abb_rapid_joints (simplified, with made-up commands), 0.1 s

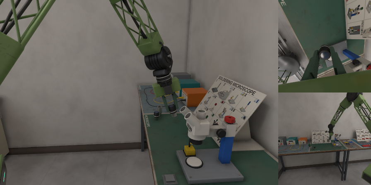R joints -5 32 111 -23 24 -35, 836 31 183, 25 -13 -96, 83 -48 29, 31. Torso joints 641. Base. Camera 307 -531 498, 51 81 -29, 84 -54 -2
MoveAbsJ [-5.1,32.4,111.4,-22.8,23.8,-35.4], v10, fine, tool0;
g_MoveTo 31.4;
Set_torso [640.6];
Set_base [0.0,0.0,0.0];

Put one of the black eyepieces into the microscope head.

MoveAbsJ [-5.6,28.8,117.0,-38.1,20.4,-20.4], v800, fine, tool0;
g_MoveTo 17.7;
